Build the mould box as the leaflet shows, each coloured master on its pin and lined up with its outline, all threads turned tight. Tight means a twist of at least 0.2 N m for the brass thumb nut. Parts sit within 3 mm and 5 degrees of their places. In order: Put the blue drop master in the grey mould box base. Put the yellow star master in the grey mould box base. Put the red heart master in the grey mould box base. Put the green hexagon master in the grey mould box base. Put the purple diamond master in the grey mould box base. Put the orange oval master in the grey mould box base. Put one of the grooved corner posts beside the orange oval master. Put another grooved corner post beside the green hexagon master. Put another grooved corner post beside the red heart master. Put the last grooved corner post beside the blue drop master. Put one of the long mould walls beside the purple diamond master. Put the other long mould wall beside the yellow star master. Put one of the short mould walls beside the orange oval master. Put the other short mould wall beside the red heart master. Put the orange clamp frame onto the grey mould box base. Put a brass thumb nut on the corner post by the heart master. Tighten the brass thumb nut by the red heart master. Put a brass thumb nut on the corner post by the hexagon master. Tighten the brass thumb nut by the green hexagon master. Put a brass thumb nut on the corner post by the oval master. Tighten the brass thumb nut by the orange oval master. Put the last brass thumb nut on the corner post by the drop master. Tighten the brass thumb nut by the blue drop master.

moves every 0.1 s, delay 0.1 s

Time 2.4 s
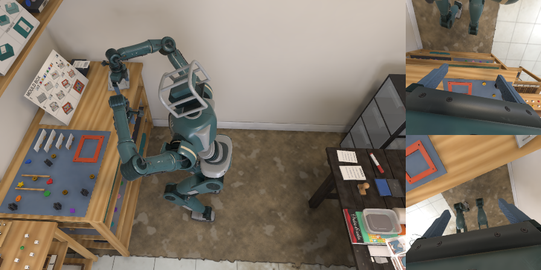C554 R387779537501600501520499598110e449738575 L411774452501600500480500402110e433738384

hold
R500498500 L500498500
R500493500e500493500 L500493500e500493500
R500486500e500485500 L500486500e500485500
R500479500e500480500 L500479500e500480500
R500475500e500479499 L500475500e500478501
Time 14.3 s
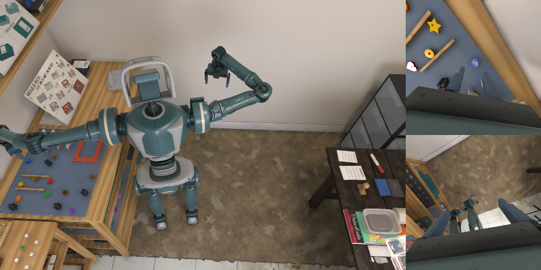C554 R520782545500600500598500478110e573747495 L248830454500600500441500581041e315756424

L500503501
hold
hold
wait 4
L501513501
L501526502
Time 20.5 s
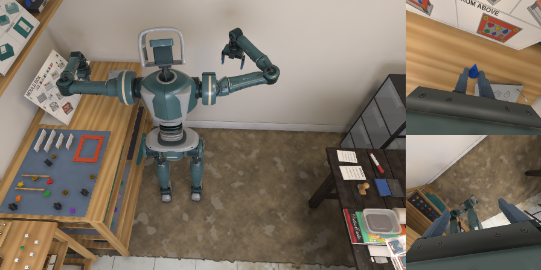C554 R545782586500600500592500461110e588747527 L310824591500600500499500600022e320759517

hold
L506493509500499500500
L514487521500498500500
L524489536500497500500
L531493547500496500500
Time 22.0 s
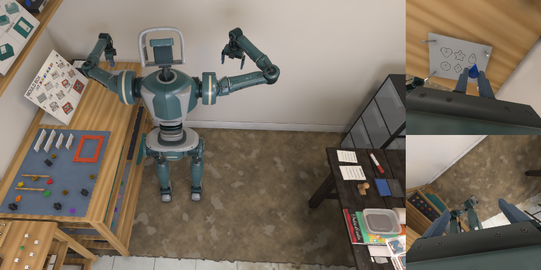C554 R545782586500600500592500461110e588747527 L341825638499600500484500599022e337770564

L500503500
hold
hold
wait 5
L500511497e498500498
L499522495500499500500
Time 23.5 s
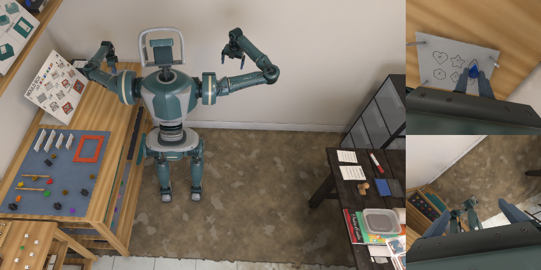C554 R545782586500600500592500461110e588747527 L341839637499600500483500599022e338774563

L500506500
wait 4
L500500500
hold
hold
L500501500
L500503500
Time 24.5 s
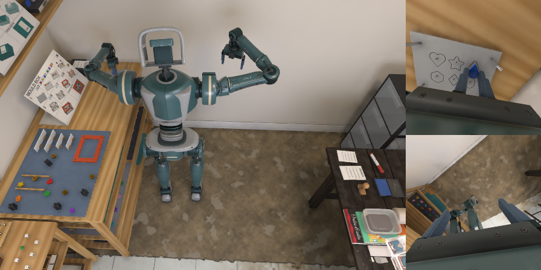C554 R545782586500600500592500461110e588747528 L341842637499600500483500599022e338775563

L500505500
L500505500
L500505500
L500505500
L500505500
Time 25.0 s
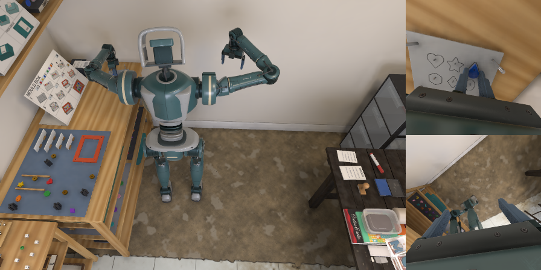C554 R545782586500600500592500461110e588747528 L341845637499600500483500599022e338776564

L500505500
hold
L500501500
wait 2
L500501500500501500510
hold
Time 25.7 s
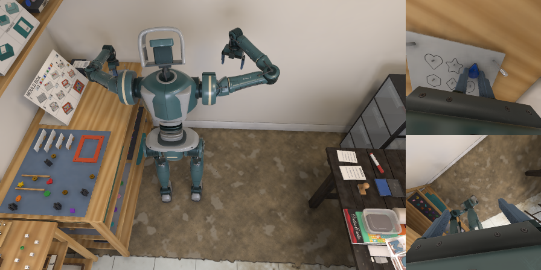C554 R545782586500600500592500461110e588747528 L341846637499600500483500599022e339777564

hold
hold
L500493500
L500482500
L500471500
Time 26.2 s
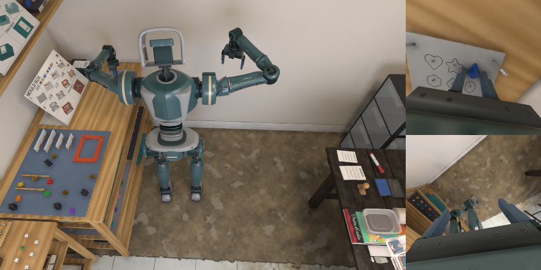C554 R545782586500600500592500461110e588747528 L341845637499600500484500599032e339777564

L500462500
L497463495500499499500
L492472487
L485482473499499500507
L477489459499498500500
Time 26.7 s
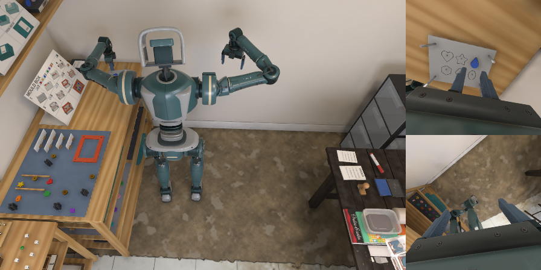C554 R545782586500600500592500461110e588747528 L339828634500600500483500599032e334770560

L472494450500497500500
L472497448500497499500
L475498455500498499500
L481499466
L489500479
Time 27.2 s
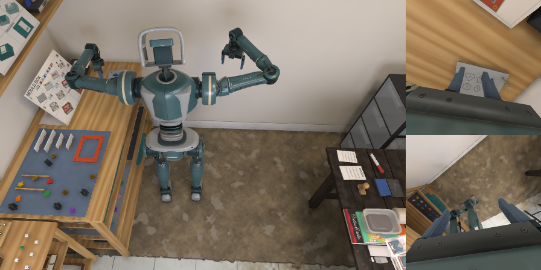C554 R545782586500600500592500461110e588747528 L326824609500600500479500598039e322765534

L496500492
hold
hold
B496501504
B487505514
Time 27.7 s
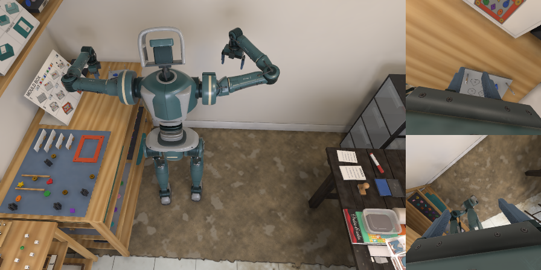C554 R545782586500600500592500461110e588747528 L323824604500600500479500598039e321763529

L499500499 B473509528
B461513542
B451515552
B446517558
B444517559
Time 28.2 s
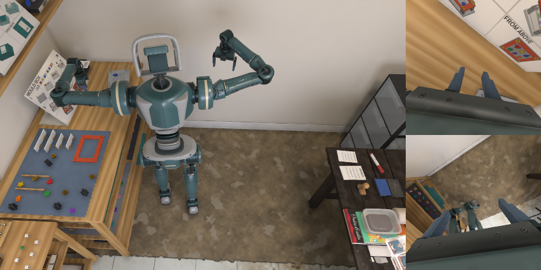C554 R529782580500600500596500473110e579747527 L306824570500600500467500594039e314763496

B447516557
B453514550
B463511540
B476508527
B490504513
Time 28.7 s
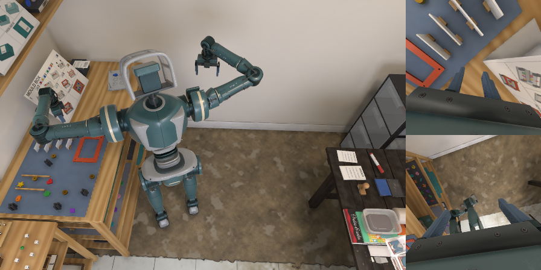C554 R505782565500600500600500493110e565747524 L289824511500600501449500586039e311763440

hold
hold
hold
hold
hold
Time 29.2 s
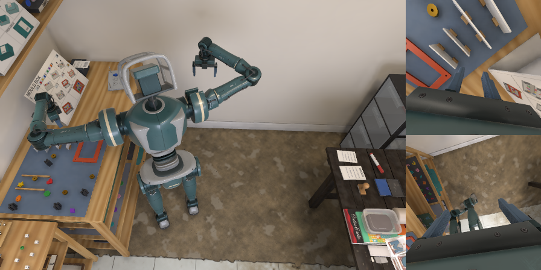C554 R503782564500600500600500495110e563747524 L288824505500600500447500585039e312763435

hold
L496500489500498500500
L490500476500495500500
L484501462500490500500
L480501452500487500500
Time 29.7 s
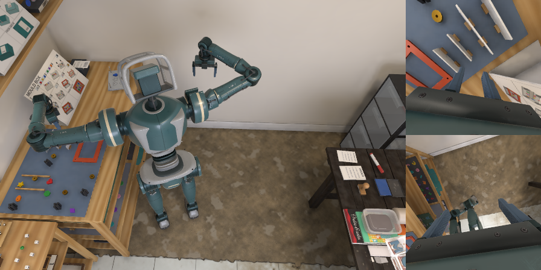C554 R503782564500600500600500495110e563747524 L286824500500600500444500583039e313762431

L477500445500484500500
L476500442500481500500
L476501441500479500500
L476501442500478500500
L476501442500478500500e511494480
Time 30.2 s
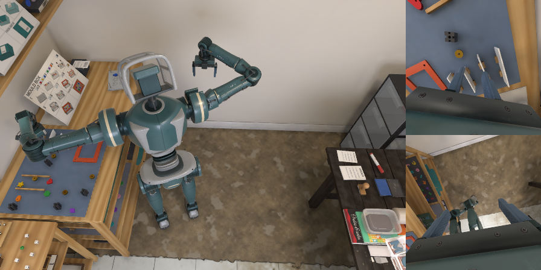C554 R503782564500600500600500495110e563747524 L273825470500600500420500560039e319754413

L476501442500478500500
L476501442500479500500
L476501442499480500500
L477503443499482500500
L478507446499484501500
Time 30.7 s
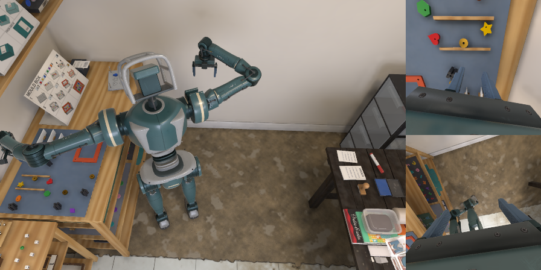C554 R503782564500600500600500495110e563747524 L260825438500600501403500523039e324751405

L482512458499487501500
L488516472500492500500
L494517486500496500500
L498514495
L500510500
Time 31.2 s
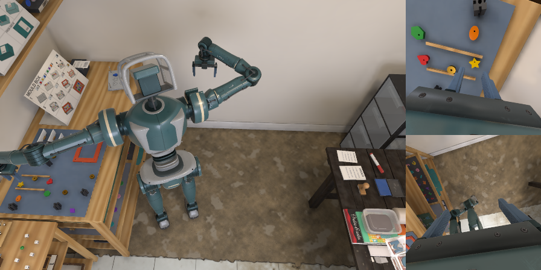C554 R503782564500600500600500495110e563747524 L252832418500600500400500502039e322753408

L500506501
L500503501
hold
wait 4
L500500501
hold
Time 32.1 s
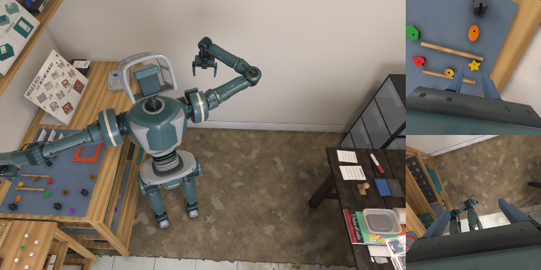C554 R503782564500600500600500495110e563747524 L252835418500600500400500502039e321754409

hold
hold
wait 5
L500511500500499500509
L499522500
L498525501
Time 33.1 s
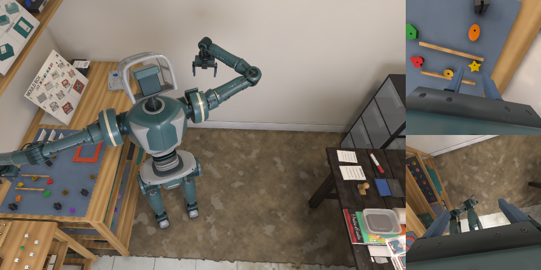C554 R503782564500600500600500495110e563747524 L252839418500600500400500501047e321755410

L499522501
L500515500
L499509499500500501500
hold
L500501500
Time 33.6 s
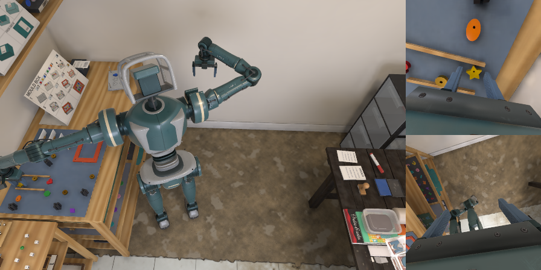C554 R503782564500600500600500495110e563747524 L251848419500600500400500500048e318758415

hold
hold
L500500500499500500460
L500500500499500500460
L500500500500500500460
L500500500501500500460
